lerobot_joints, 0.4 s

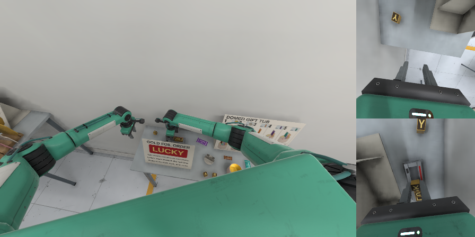R joints 42 17 -68 71 -135 79 -17, 581 -85 71, 0 0 -100, 92 -39 0, 23. L joints 57 26 -85 70 64 -70 -66, 636 165 112, 1 0 -100, -92 39 -1, 40. Torso joints 891. Base. Camera 130 -17 874, 59 -14 -80, -24 -97 0
{"right_j1.pos": 41.5, "right_j2.pos": 17.2, "right_j3.pos": -68.4, "right_j4.pos": 71.5, "right_j5.pos": -134.9, "right_j6.pos": 79.1, "right_j7.pos": -17.3, "right_grip.pos": 21, "left_j1.pos": 56.6, "left_j2.pos": 26.0, "left_j3.pos": -84.8, "left_j4.pos": 70.3, "left_j5.pos": 63.6, "left_j6.pos": -70.4, "left_j7.pos": -65.5, "left_grip.pos": 37, "t1.pos": 891.5, "forward.pos": 0.0, "left.pos": 0.0, "turn_left.pos": 0.0}

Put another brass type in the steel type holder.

{"right_j1.pos": 40.9, "right_j2.pos": 16.2, "right_j3.pos": -69.0, "right_j4.pos": 68.4, "right_j5.pos": -135.4, "right_j6.pos": 76.7, "right_j7.pos": -18.3, "right_grip.pos": 0, "left_j1.pos": 56.6, "left_j2.pos": 26.0, "left_j3.pos": -84.8, "left_j4.pos": 70.3, "left_j5.pos": 63.6, "left_j6.pos": -70.4, "left_j7.pos": -65.5, "left_grip.pos": 37, "t1.pos": 891.5, "forward.pos": 0.0, "left.pos": -0.1, "turn_left.pos": 0.0}
